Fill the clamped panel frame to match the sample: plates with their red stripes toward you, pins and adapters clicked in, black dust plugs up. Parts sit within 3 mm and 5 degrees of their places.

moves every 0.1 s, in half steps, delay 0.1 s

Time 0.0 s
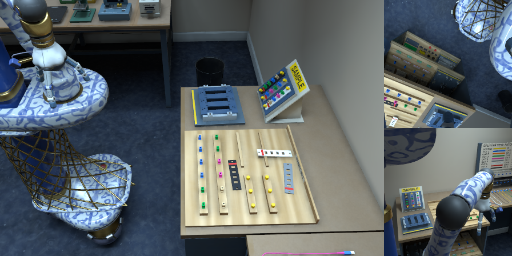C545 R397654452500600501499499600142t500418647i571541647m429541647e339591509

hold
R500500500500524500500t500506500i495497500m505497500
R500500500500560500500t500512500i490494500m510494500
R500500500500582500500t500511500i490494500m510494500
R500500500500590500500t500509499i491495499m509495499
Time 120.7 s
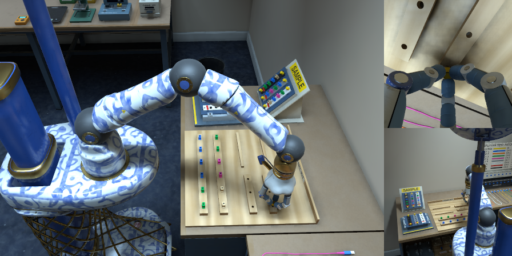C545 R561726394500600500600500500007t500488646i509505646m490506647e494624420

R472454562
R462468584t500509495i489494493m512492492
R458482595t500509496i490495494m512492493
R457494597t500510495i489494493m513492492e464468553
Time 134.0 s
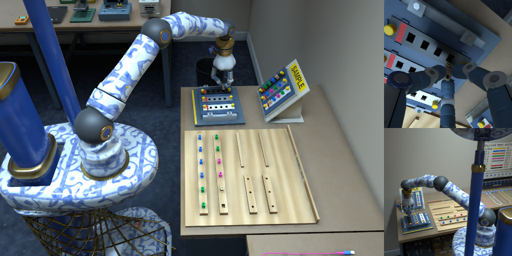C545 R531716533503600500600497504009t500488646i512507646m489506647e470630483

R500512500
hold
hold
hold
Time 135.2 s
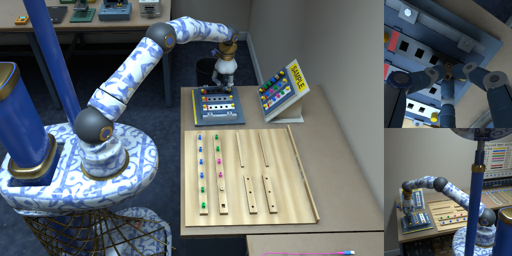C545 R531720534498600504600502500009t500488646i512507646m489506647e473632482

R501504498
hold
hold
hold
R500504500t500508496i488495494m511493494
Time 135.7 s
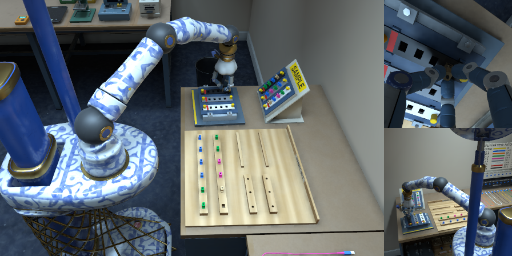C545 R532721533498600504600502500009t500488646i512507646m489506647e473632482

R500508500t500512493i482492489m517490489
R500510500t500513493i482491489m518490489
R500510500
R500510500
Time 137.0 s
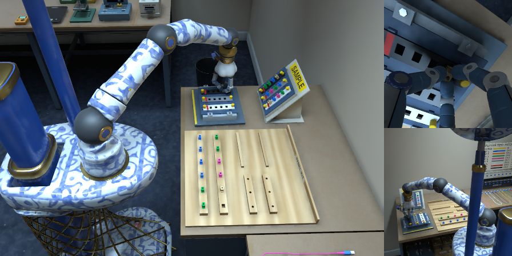C545 R532723534498600504600502500008t500490645i511507646m489505646e474634482

R500494500i484491491m516493491
hold
Rt500510495i485492491m515494492
Rt500507497i489494494m512496494
R500498500t500503499i496498498m504498498
Rt500499500i501500500m499500500
Ri501501500
R499496497t500498499i501501499m499501499
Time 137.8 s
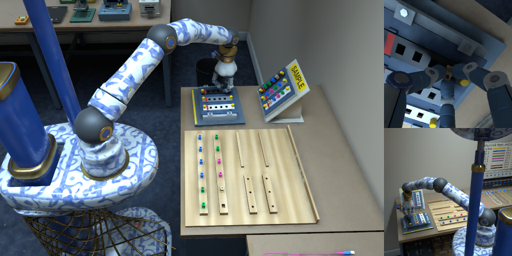C545 R532723534497600504600503500011t500488646i513507647m488506647e474634482

R499482497t500498499i502501499m499501499
R498468495t500494500i505503500m495504500
R487472472t500494501
R475486444t500495501i503502501
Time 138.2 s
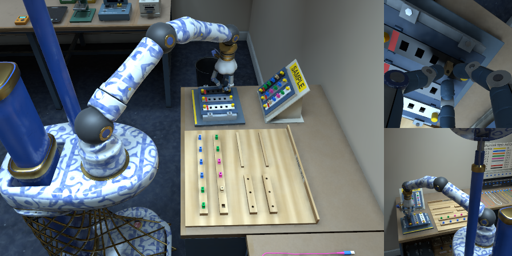C545 R531719532497600504600503500019t500483646i516509646m485508646e472628480

R466492422498500499500t500497501
R462494410m499501500
R459496407
R460498405496500501500e465446462
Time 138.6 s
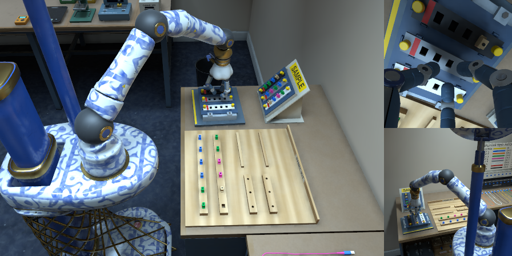C545 R523717515498600504600502500025t500480647i518511647m482510647e465613471

R460500405
R459500407
R460500403496502499500
R459502407
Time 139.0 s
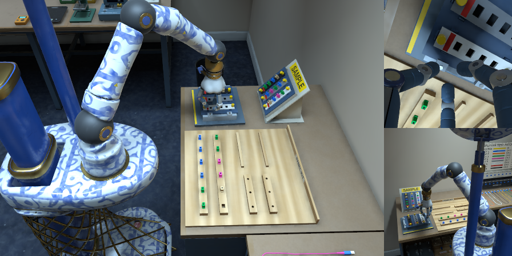C545 R514717494499600503600501500026t500479647i518511647m482510647e458602461

R459504411
R464510417496500501500
R472520430
R479528446
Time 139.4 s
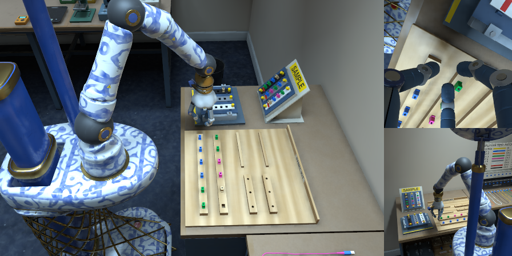C545 R506719475500600501600500500026t500479647i518511647m482510647e454597453

R486536467
R494538487
R499532497
R501524498
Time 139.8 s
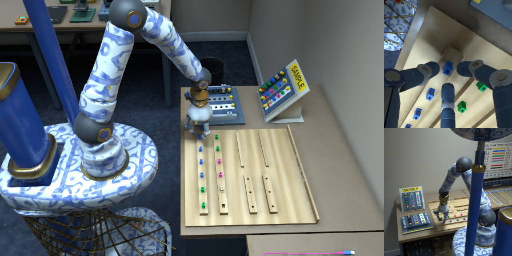C545 R503727469500600500600500499026t500479647i518511647m482510647e458599454

hold
R500502500
hold
hold
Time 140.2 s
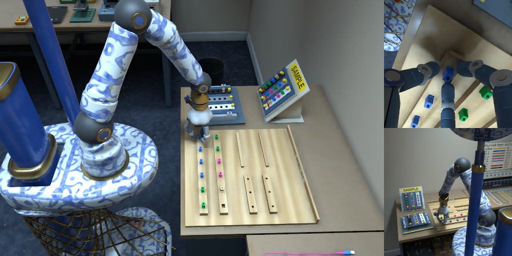C545 R503729469500600500600500499026t500479647i518511647m482510647e459600454

Rt500503500i497498500m503498500
Rt500505500i496497500m505497500
Rt500505500i495497500
Rt500505500i495497500m505497500
Rt500505500i495497500m505497500
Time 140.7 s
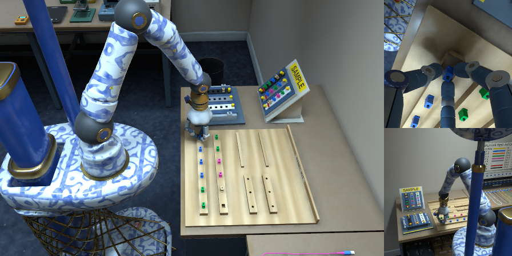C545 R503729469500600500600500499015t500485647i513508647m486508647e459600454

Rt500505500i495497500m501500500
Rt500505500i499500499
Rt500501499i497498498m504498498
Rt500504498i493496496m510495496
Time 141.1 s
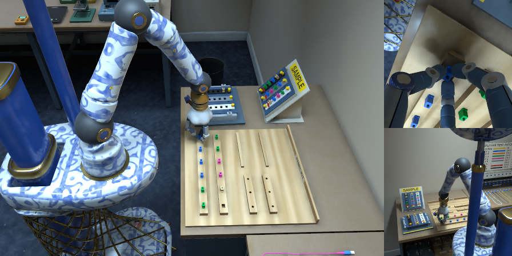C545 R503729469500600500600500499011t500489647i512507647m486508648e459599454

Rt500505497i490494495m511493495
Rt500504498i492496496m509495496
Ri493497497m507497497
hold
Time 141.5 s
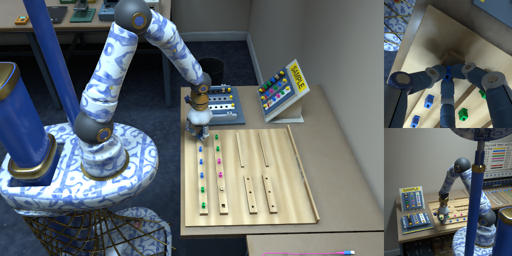C545 R503729469500600500600500499009t500489647i511506647m488506647e459600454

hold
R500484500
R499464502
R502448511
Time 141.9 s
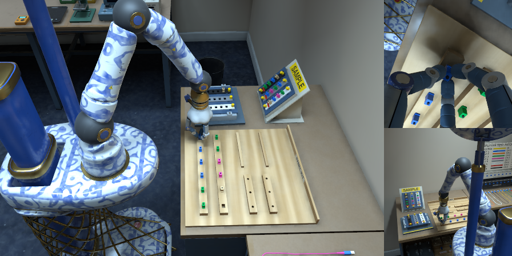C545 R503725469500600500600500499010t500489647i511506647m488507647e457598453

R510440527501498498500
R519448554m508496496
R527460578498498499500t500505497i491496496m509495495
R533476592
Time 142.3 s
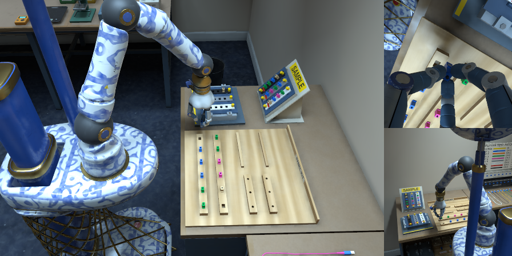C545 R507714480501600500600499501009t500489646i511506647m488506647e452597454

R532490594
R533498597501498498500e518536557
R533500597m509496496
R533500597501498496500
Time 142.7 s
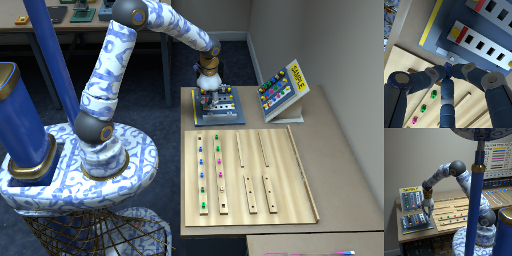C545 R514712499501600499600499502009t500489646i511506647m488506647e456602463

R534502595
R533502592
R529504587503498499500
R526506575503498497500
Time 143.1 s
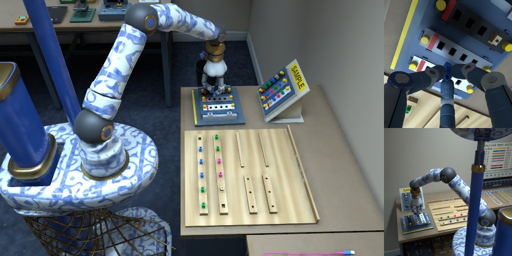C545 R522713522502600499600498503009t500489646i511506647m488506647e463616477

R524508564
R517516548
R512522532
R507522515
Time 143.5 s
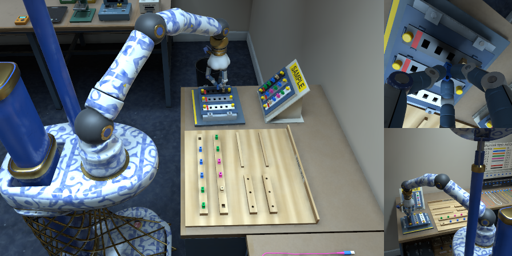C545 R526716533503600499600497503009t500489646i511506647m488506647e467626483

R503520503
R500512500
R498504499
hold
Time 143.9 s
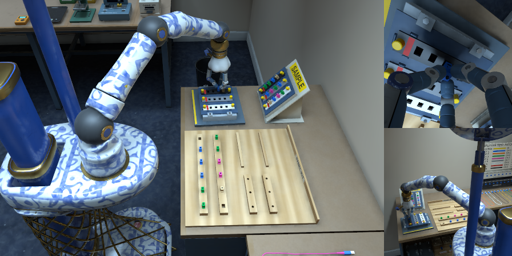C545 R526719534503600500600497503009t500489646i511506647m488506647e467627483

Rt500505498m510497495
R500498500500498500500
R498500499501496498500
R499500497503494499500
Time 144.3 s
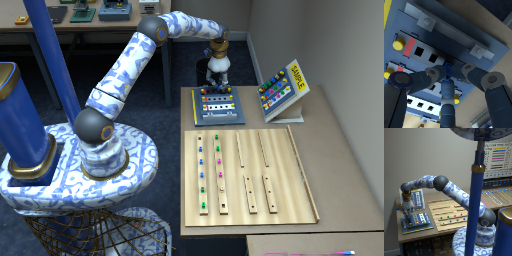C545 R526719534504600500600496505009t500489646i511506647m488507647e467627483

R499500497
R501502498
R500504500
R500504500
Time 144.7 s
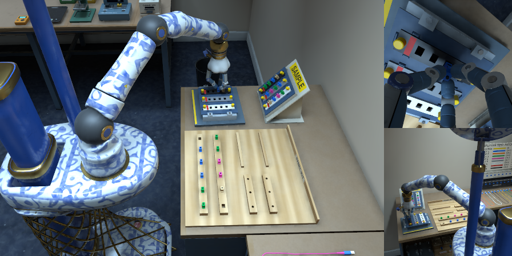C545 R526720533504600501600496506009t500489646i511506647m488507647e467626483

R500504500
R500504500
R500504500
hold
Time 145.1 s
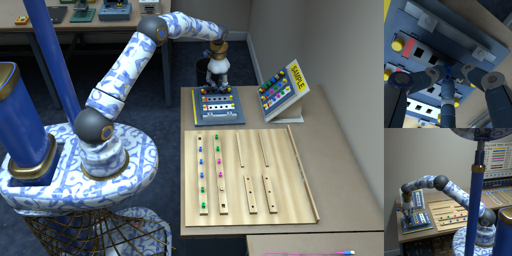C545 R526721533504600501600496506009t500489646i511506647m488507647e467627483

hold
hold
R500504500t500508496i486494493m514493493
R500508500t500513493i481490488m519490488
R500510500i480490488m520490488
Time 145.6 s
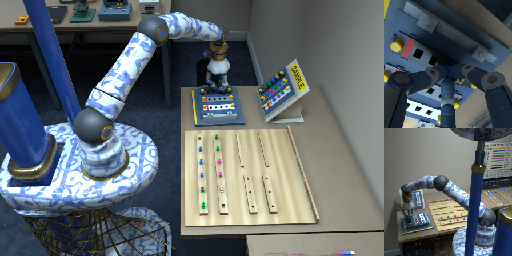C545 R526722534504600501600496506008t500489646i511506647m488506647e467627483

R499510497
R499512497m520490488
R500512500
R500516500
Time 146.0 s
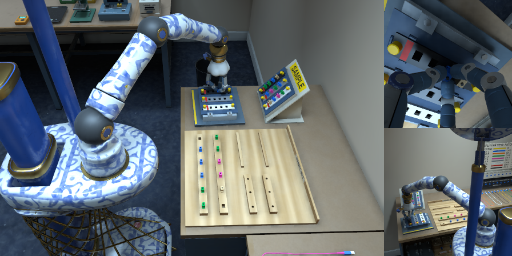C545 R526723533504600501600496506008t500490645i510506647m488506647e468628483

R500518500
hold
hold
R500504500
R500492500t500510495i482492489m519491489
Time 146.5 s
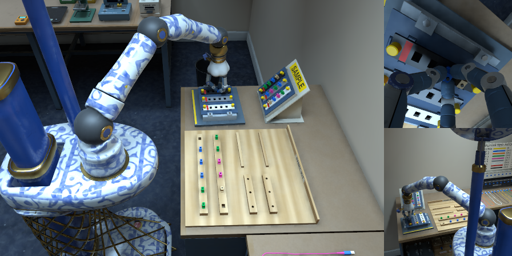C545 R526724533504600502600496506007t500490645i510506647m488506647e468628483

R500492500
Ri483492490m518491490
Rt500510495i483493490m517492490
Rt500509495i484493490
Rt500507496i488495493m513494493
R500496500t500502499i496498498m504498498
R500498500t500499500i501500500m499500500
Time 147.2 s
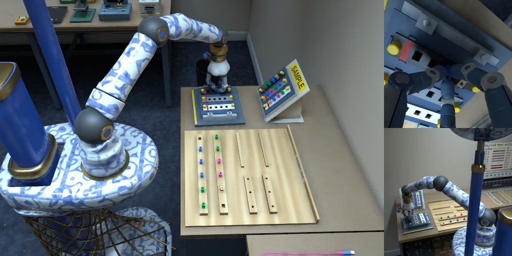C545 R526723534504600501600496506010t500489646i511506647m487507647e468628483

Rt500499500m499501500
R501494498t500499500i501501500m499501500
R499482497t500498500i502501500m499501500
R498470493t500495499i505503499m496503499
R496474469t500493500i506504499m495503499
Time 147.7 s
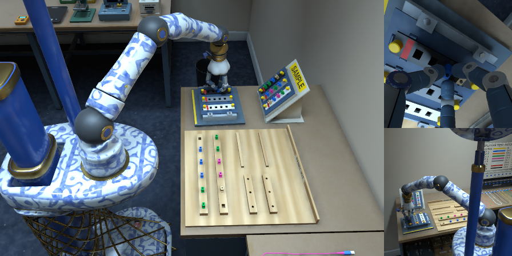C545 R526720533504600501600496506014t500486646i513507647m486508648e467626482

R496484441t500494500
R495492418499502502500m498501500
R494496404
R493498400499502502500e487454459
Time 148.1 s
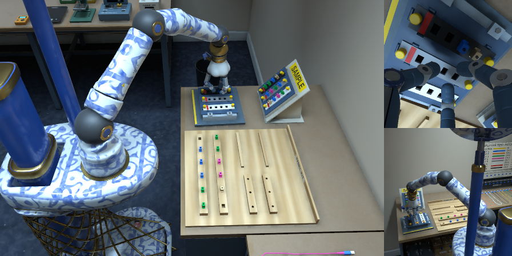C545 R525717519503600502600496506026t500480646i518511646m481510647e465615474

R493498400499504502500
R493500402497504503500
R493500400
R491498399
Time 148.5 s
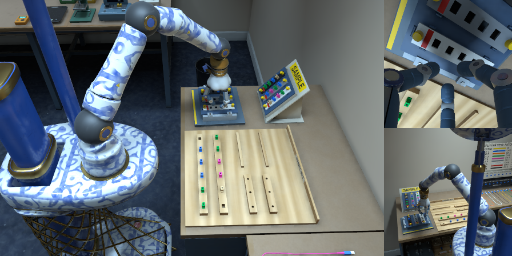C545 R523717500503600501600497504026t500480646i519511646m481510647e463608466

R492498397499502502500
R493500400499504504500
R493502402
R493506406497502501500
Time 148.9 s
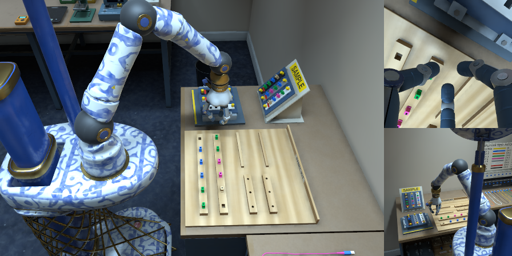C545 R521717475501600501600499502026t500480646i519511646m481510647e462601453

R495510413497504501500
R496520427
R497530444
R497536467499500502500
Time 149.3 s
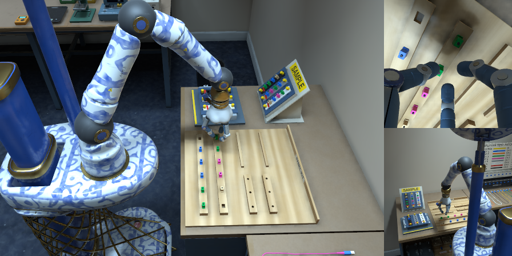C545 R520721457501600500600499500026t500479646i519511646m481510647e464600447

R498538487
R499532497
R500520500
R500510500
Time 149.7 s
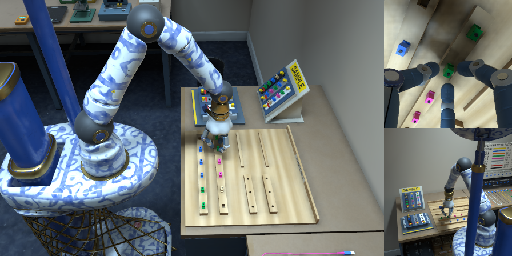C545 R520727454500600500600500500026t500479646i519511646m481510647e468602448

hold
hold
hold
Rt500504501i496498501m505498500
hold
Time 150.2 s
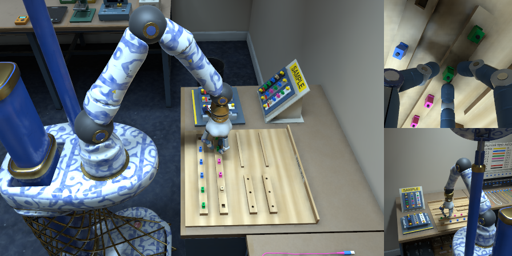C545 R520729454500600500600500500025t500480646i518510647m482510647e469603448

Rt500505500i496498500m505497500
Rt500506500i495497500m505497500
Rt500506500i495497500m505497500
Rt500505500i495497500m505497500
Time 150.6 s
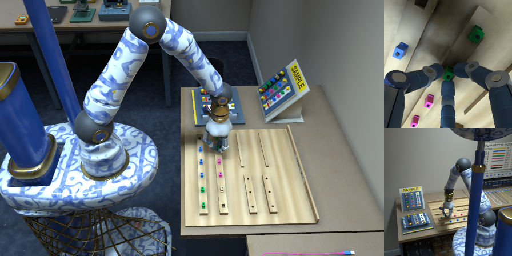C545 R520729454500600500600500500014t500486647i514508647m487507647e469603448

Rt500506499i499499499m501500499
Rt500503498i495497497m505497497
Rt500506497i491495495m510494495
Rt500505497m510494495
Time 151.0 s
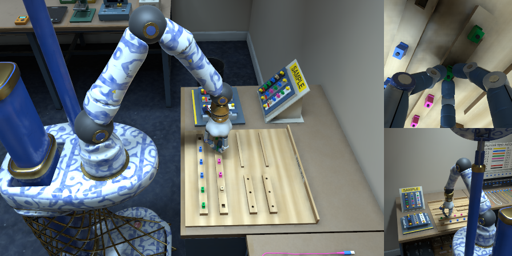C545 R520729454500600500600500500010t500489647i512507647m488507647e469603448

hold
Rm509496495
hold
hold
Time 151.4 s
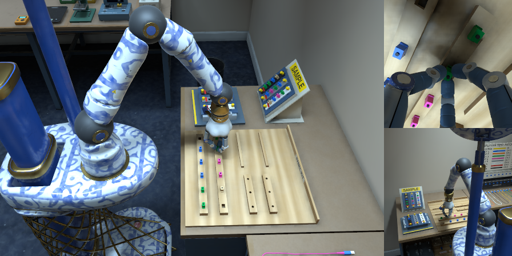C545 R520729454500600500600500500009t500489647i512507647m488506647e469603448

R500484500
R499464502
R499448510
R501442528
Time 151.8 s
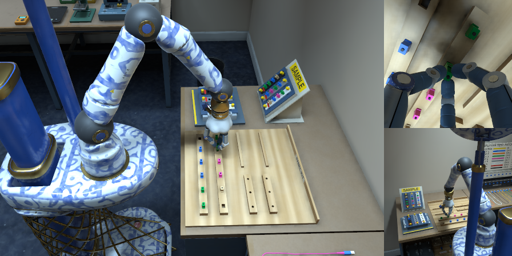C545 R520723454500600500600500500009t500489647i512507647m489506647e466601447

R501448556
R501460581498500499500
R500478596498498499500
R499490599501498498500
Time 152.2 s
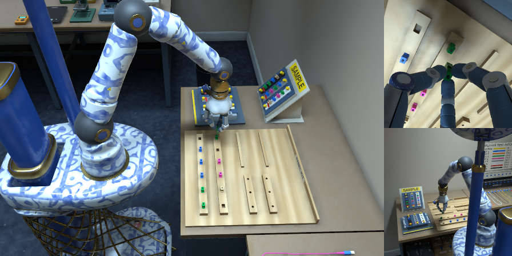C545 R520713468501600499600499500009t500489647i512507647m489506647e460598450

R500496602e498520548
R500498602
R500502602501498498500
R500502602
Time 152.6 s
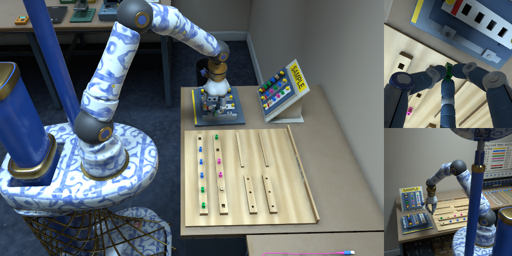C545 R520713491501600499600499501009t500489647i512507647m489506647e459602460

R500500602
R500500602503498499500
R500502596i491497496
R500502589
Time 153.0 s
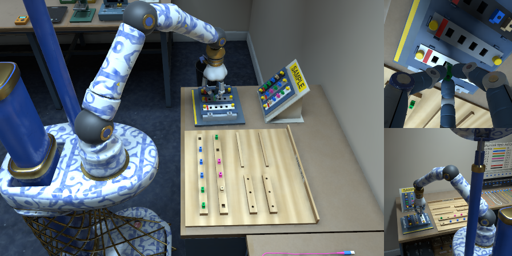C545 R520713516502600499600498503009t500489647i512507647m489506647e461612473

R502504579501498498500
R499508568
R499514551
R501520534
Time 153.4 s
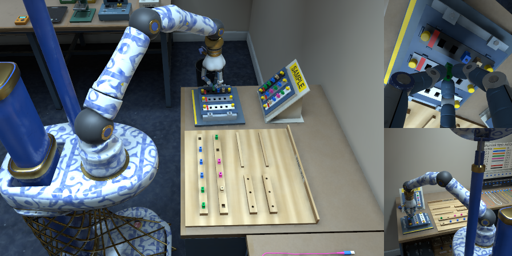C545 R520714530502600499600498504009t500490647i512507647m489507647e463619479

R501522515
R501518504
R501510498
R501504498
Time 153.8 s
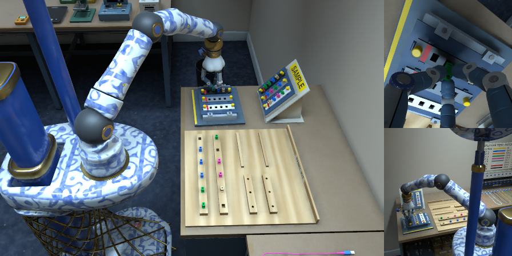C545 R520719533503600499600497504009t500490647i512507647m489507647e464623483

hold
hold
R501500498508500503500
R501502496511502506500
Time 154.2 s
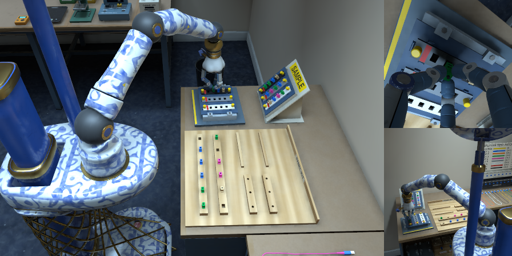C545 R520719533503600500600497504009t500490647i512507647m489507647e464623482

R501502496507502505500
R500502500
R500504500
hold
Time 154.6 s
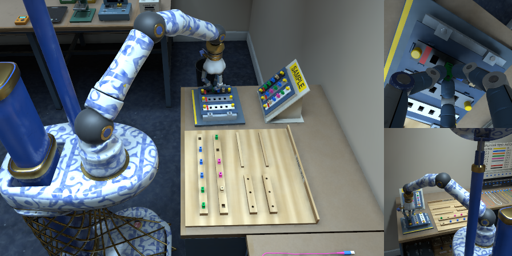C545 R520720533500600505600500503009t500490647i512507647m489507647e466622480

R500504500
R500506500
hold
hold
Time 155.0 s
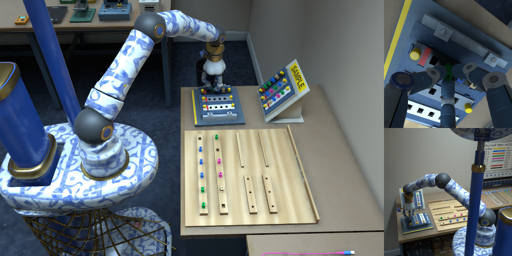C545 R520721533500600505600500503009t500490647i512507647m489507647e466623481

hold
R500504500t500509495i486494493m513494493
R500510500t500513492i480490488m519491488
R500510500
R500510500m520490488
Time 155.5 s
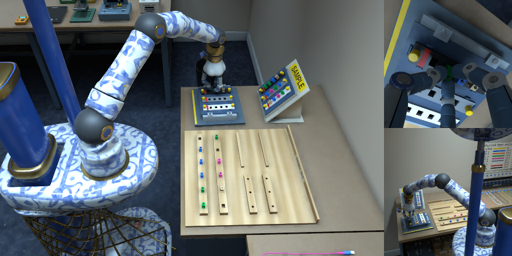C545 R520722533500600505600500503008t500491646i512507647m489507647e466623481

R498510499t500508496i485493492m515493492
R499512497
R501516498t500509495i483492490m516493491
R500518500t500510495i481491489m518492490
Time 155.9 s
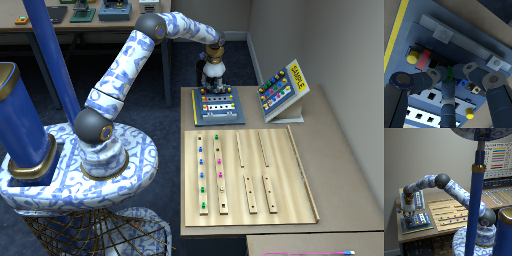C545 R520724533500600505600499503008t500491645i512507647m489507647e466624481

Rt500512494i480490488m520491488
Rm519491489
hold
Rt500511494
hold
R500502500t500510495i481491489m518492490
R500492500
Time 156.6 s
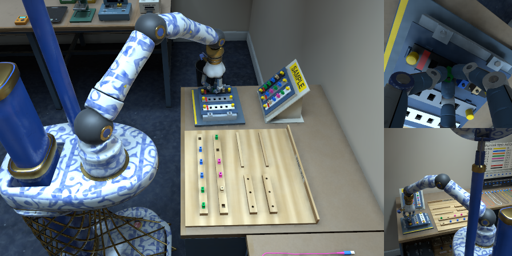C545 R520723533500600505600500503008t500491645i511507647m489506646e466624481

R501492498i482492490
Rt500508496i485493492m515494492
Rt500509496i484493492m516494492
Ri484493491
R498496499t500507497i488495494m512496495
R498498499t500502499i496498498m504498498
